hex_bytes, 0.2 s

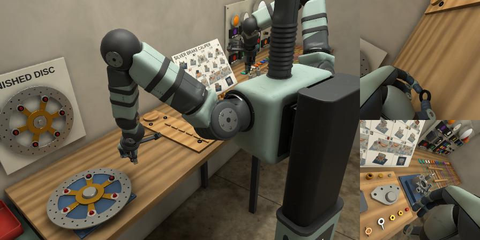R 283 439 1226, 0 100 0, 31 0 95, 23, tips 13 21 104, 20 58 105, 5 57 105, -9 34 55. L -223 606 801, 1 100 -1, 59 -1 -81, 8, tips 15 -25 90, 15 -52 91, 6 -38 53, -8 -35 48. Base. Camera 1511, -4 49 87, 100 8 0

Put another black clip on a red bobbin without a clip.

8017FB7FE800800800B6080080080080080080080080080080080080064399380E80B81073EFFF800800800800800800800800800800800800800800800
